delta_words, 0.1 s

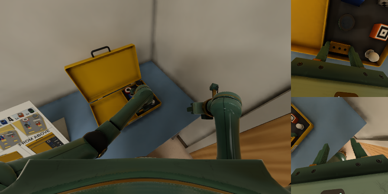R 254 491 256, 0 91 42, 100 0 0, 61. L -25 637 336, -9 99 13, 83 0 55, 51. Base. Head 0 56. Camera 675, 0 83 56, 100 0 0

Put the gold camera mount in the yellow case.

R right 0 L right 0 open 10 B500500500
